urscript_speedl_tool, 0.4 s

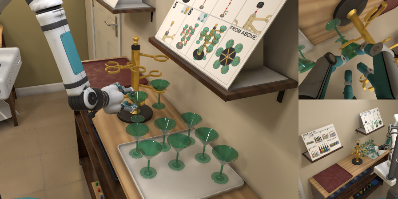R -68 547 976, 48 42 77, 23 -91 35, 30, tips 0 -12 146, 35 -11 146, 16 23 147, -17 24 147, -35 -11 147. Base. Camera 1587, 2 49 87, 100 -4 0

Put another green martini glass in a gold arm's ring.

speedl(in_tool([0.001, -0.001, -0.012, 0.00, 0.00, 0.00]), a=5)
rq_move(206)
set_thumb([0.000, 0.000, 0.000])
set_index([0.000, 0.000, 0.000])
set_middle([0.000, 0.000, 0.000])
set_ring([0.000, 0.000, 0.000])
set_little([0.000, 0.000, 0.000])
set_base([0.000, 0.000, 0.000])
